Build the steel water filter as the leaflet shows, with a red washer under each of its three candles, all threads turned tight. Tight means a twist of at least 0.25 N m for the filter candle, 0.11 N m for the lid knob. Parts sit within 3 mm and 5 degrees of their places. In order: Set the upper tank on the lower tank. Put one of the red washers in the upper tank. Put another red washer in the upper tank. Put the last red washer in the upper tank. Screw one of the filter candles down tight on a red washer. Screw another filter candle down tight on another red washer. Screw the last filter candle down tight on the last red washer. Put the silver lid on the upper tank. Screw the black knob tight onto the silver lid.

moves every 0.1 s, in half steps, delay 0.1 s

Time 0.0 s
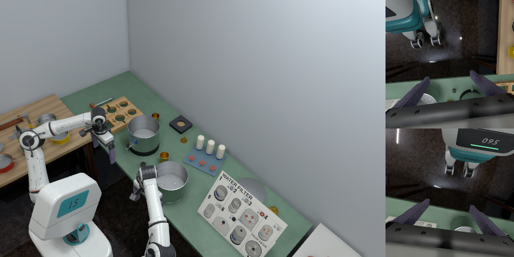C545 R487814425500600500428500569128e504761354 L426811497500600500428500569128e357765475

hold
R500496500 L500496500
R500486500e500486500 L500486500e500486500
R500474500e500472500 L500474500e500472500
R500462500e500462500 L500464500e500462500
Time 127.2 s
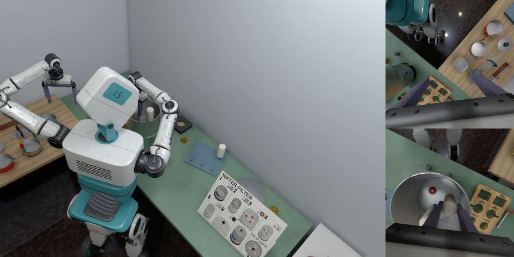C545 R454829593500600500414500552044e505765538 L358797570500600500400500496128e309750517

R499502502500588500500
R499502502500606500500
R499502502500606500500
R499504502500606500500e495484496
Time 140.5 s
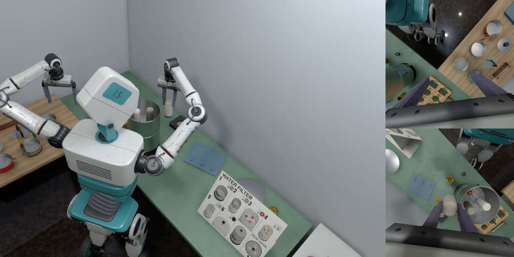C545 R499789576500600500401500513044e535745515 L358797570500600500400500496128e309750517

R393512507500438500500
R409540505502446501500
R429564503500456503500
R455590503499466502500
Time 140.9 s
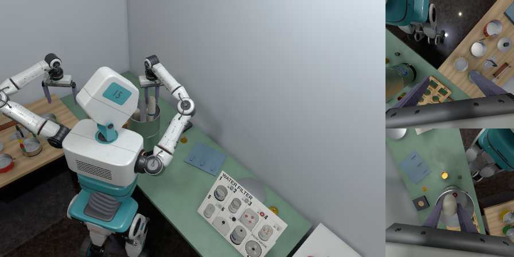C545 R475792578501600500406501467044e523746523 L358797570500600500400500496128e309750517

R472604503500476500500e507540521
R486600502500486500500e514540514
R496584499e515534510
R500564500
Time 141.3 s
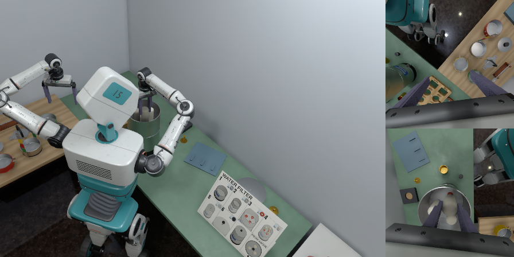C545 R468813578501600500414500449044e523754528 L358797570500600500400500496128e309750517

R500542500500500500500
R500520500
hold
hold
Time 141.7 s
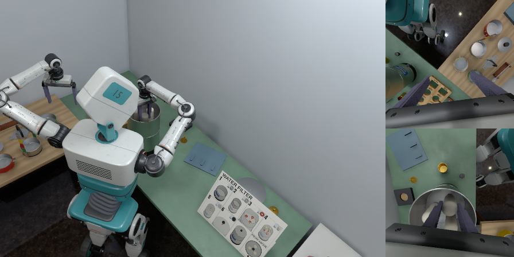C545 R468823578500600499414500448044e525759530 L358797570500600500400500496128e309750517

hold
R501500498502500501500
R504502498
R506506499
R503508500
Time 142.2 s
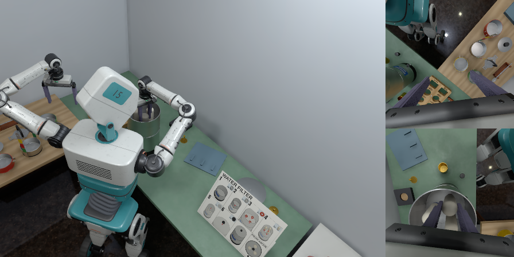C545 R468824578500600500414500448044e526759529 L358797570500600500400500496128e309750518

R500508500
R500508500
R500508500
R500508500
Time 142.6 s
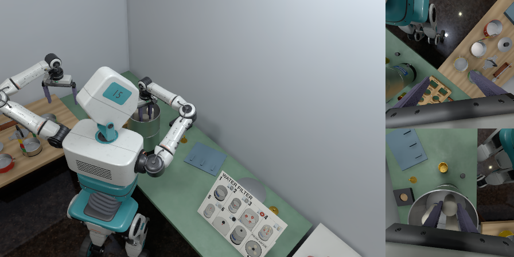C545 R469826578500600500414500448044e526760529 L358797570500600500400500496128e309750517

R500510500
R500500500
hold
hold
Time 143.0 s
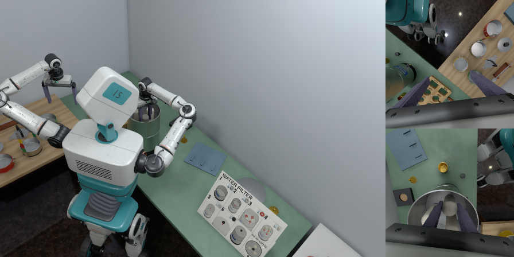C545 R469826578500600500414500448044e526760529 L358797570500600500400500496128e309750517

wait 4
R498498499
R497498498500498500500
R497500498
R498504499
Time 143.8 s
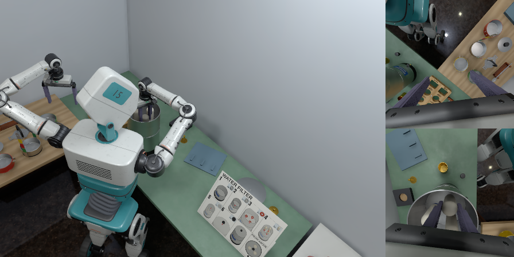C545 R469826578500600500415500448044e526760529 L358797570500600500400500496128e309750517

R500506500
R502506501
R500508500
R501508498
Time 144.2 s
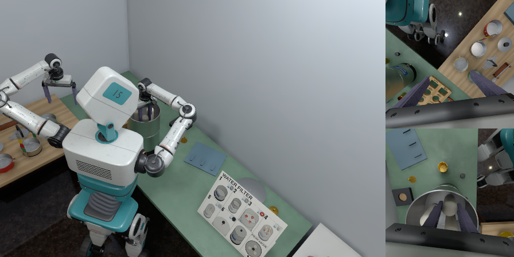C545 R468827578500600500415500448044e526761529 L358797570500600500400500496128e309750517

hold
R500500500
hold
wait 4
R500500500499544502500
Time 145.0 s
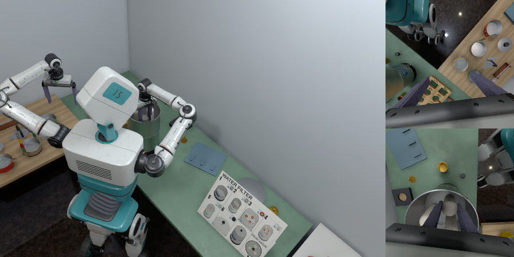C545 R468828577500600500415500448044e527761530 L358797570500600500400500496128e309750517

R500500500499588502500
R498500499499604502500
R498500499499606502500e495480493
R498500499499606502500
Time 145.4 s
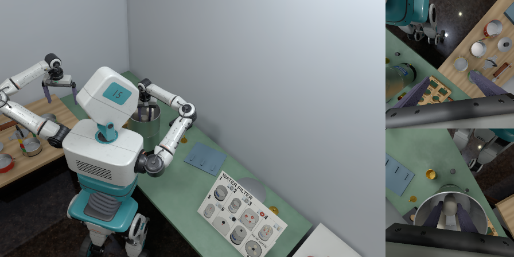C545 R468828577500600500400500507044e526759529 L358797570500600500400500496128e309750517

R497500500500604503500
R497500500500604503500
R497500500500606503500e495478493
R497500500500606503500
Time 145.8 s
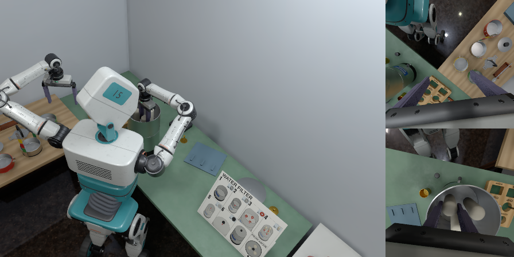C545 R468828578500600500435500576044e525755528 L358797570500600500400500496128e309750517

R499502502500604503500
R499500502502604501500e492478491
R498500503502604501500
R498500503502606501500
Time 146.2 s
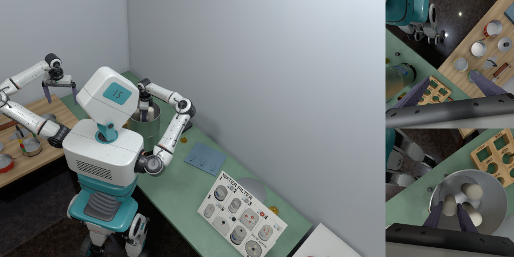C545 R468828578500600500508500600044e522750527 L358797570500600500400500496128e309750518

R498500503502606501500e487474490
R499500504502604501500
R500500503502604501500
R500500503503606500500e481474488
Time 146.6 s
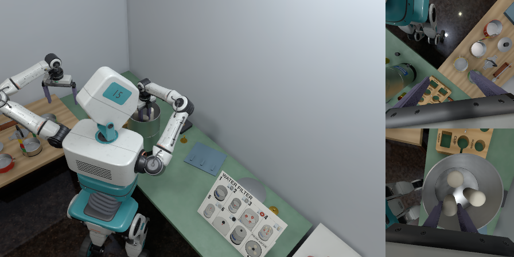C545 R468828578500600500577500564044e519745525 L358797570500600500400500496128e309750518

R500500503503606500500
R500500503503604500500
R500500503503604500500e476470489
R500500503501604498500
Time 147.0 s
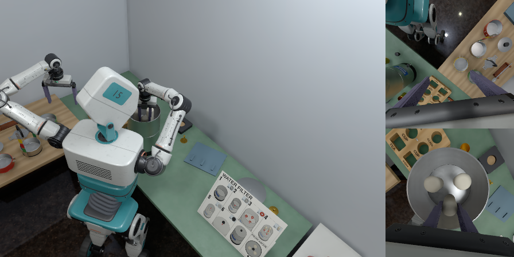C545 R468828578500600500600500490044e515741523 L358797570500600500400500496128e309750517

R502500501501606498500
R502500501501606498500e488488493
R502500501501604498500e498500499
R503500500501604498500e503502500
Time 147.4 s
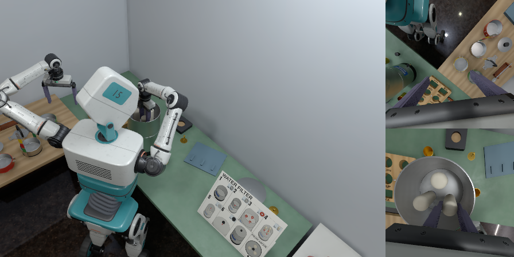C545 R468828578500600500563500422044e511736521 L358797570500600500400500496128e309750518

R503500500500606500500e500500500
R503500500500606500500e500498500
R503502500500598500512
R503502500500560500500
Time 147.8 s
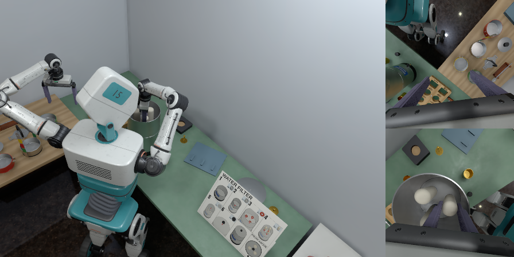C545 R468828578500600500489500401044e511736521 L358797570500600500400500496128e309750517

hold
R503502500500504500500
R500500500500494500500
R498498499500458500500
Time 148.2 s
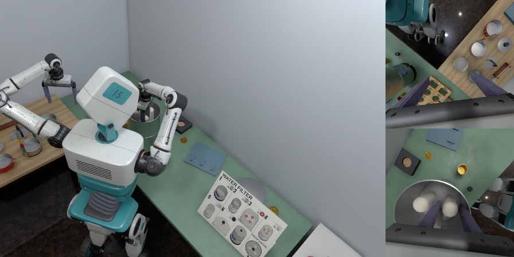C545 R469828578500600500472500404056e510735520 L358797570500600500400500496128e309750518

R499498502500418500500
R500500503500402500500
R500500503501400498500
R500500500501398498500
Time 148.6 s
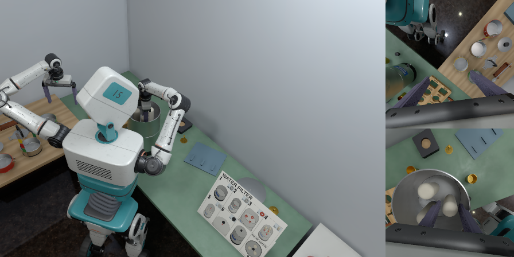C545 R469828578500600500530500405056e514738522 L358797570500600500400500496128e309750517

R499500502500398500500
R499502502500400500500
R499500502500400500500
R497500500500400500500
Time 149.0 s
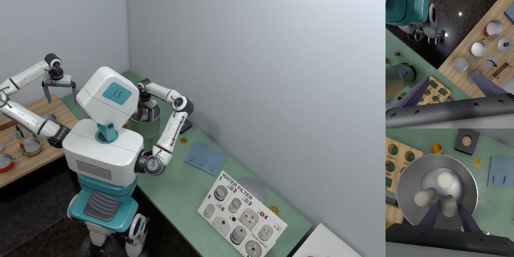C545 R469828578500600500588500452056e519744524 L358797570500600500400500496128e309750517

R499500502501400498500e511518506
R500500500501398498500
R498500499500398500500
R498502499500400500500
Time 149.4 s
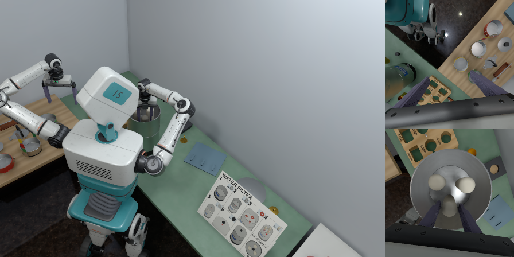C545 R468828578500600501596499527056e522749526 L358797570500600500400500496128e309750517

R500500500500400500500
R500500500500400500500e506516505
R500500500500400500500
R498500499500398500500
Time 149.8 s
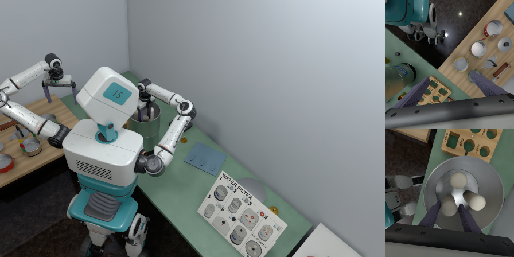C545 R468828578500600501552499586056e524754528 L358797570500600500400500496128e309750517

R498500499500398500500
R498500499501400498500
R500500500501400498500e502510504
R501500498498398499500
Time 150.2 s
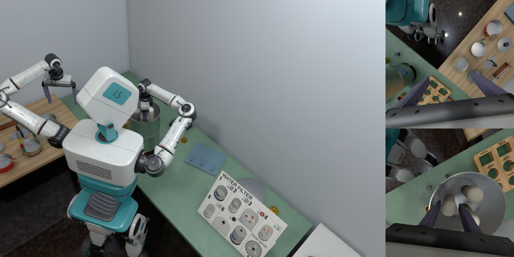C545 R468828578499600501478499598056e526758529 L358797570500600500400500496128e309750517

R501500498500398500500
R501502498500400500500
R501500498500406500500
R500500503500442500500
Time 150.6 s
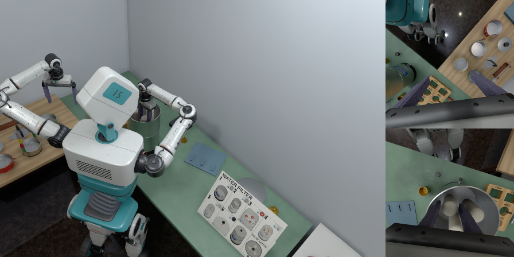C545 R468828578499600500417499556056e527762530 L358797570500600500400500496128e309750518

R502500501500480500500
hold
R498500499501500498481
hold
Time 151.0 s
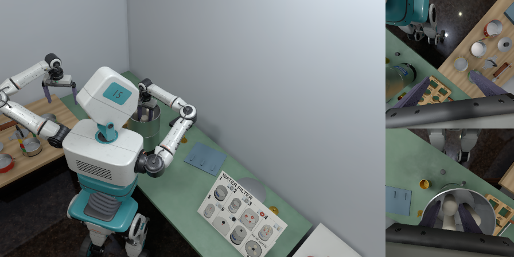C545 R468828578499600500409499540056e527763530 L358797570500600500400500496128e309750517

hold
hold
hold
hold
R500500500499500502492
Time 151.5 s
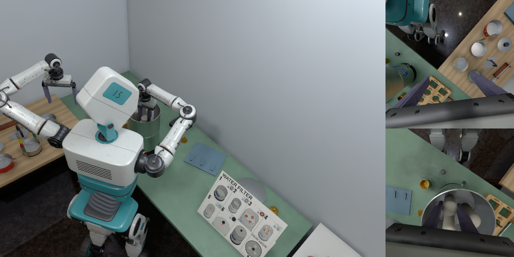C545 R468828578500600501408499540044e527763530 L358797570500600500400500496128e309750517

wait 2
R499500502499542502500
R499502502499586502500e497482495
R499502502499600502500
R499502502499602502500
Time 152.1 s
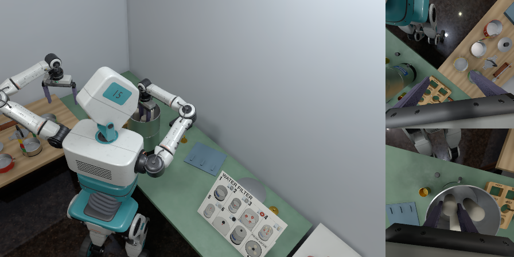C545 R468828578500600501432500573044e526761530 L358797570500600500400500496128e309750517

R499502502500602503500
R499502502500602503500
R499502502500600503500
R499502502500600503500e495478493
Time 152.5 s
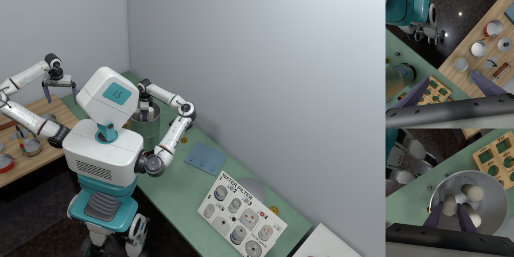C545 R468828578500600500502500600044e525758529 L358797570500600500400500496128e309750517

R499502502502602501500
R500502503502602501500
R500502503502600501500
R500502503502600501500
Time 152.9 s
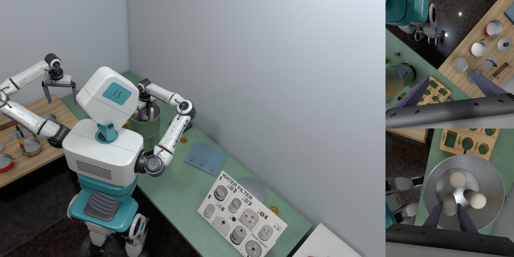C545 R468828578500600500570500571044e524753528 L358797570500600500400500496128e309750518

R500502503502602501500e492476491
R500502503502602501500
R500502503502602501500
R500502503502600501500
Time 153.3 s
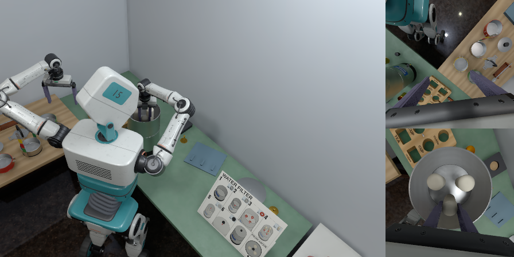C545 R468828578500600500600500503044e521749526 L358797570500600500400500496128e309750518

R500502503502600501500
R500502503502602501500e481472488
R500502503502602501500
R502502501502602501500
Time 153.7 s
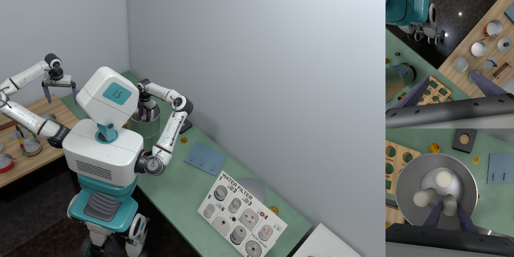C545 R468828578500600500574500433044e518744525 L358797570500600500400500496128e309750517

R502502501500600500500
R502502501500600500500
R502502501500602500500
R502502501500594500512
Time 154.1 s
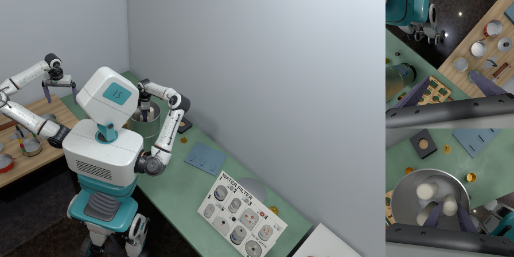C545 R468828578500600500507500400044e514739522 L358797570500600500400500496128e309750517

R502502501500558500500
R502502501501522498500
hold
R500502500500498500500
